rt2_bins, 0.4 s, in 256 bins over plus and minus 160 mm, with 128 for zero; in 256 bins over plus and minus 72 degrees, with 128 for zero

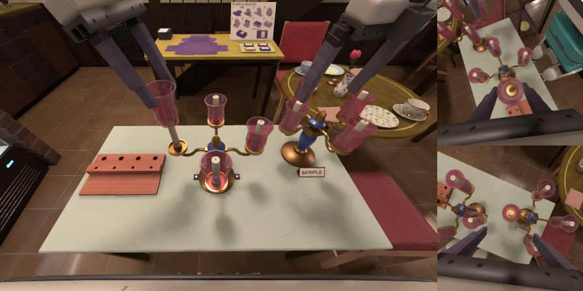R 473 -252 357, 14 4 -99, 27 -96 0, 128. L 446 121 373, -9 -36 -93, -97 25 0, 69. Base. Head 0 50. Camera 147 0 552, 64 0 -77, 0 -100 0

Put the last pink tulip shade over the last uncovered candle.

0 128 128 128 128 128 128 0 128 128 76 128 128 128 126 128 128 128 128 128
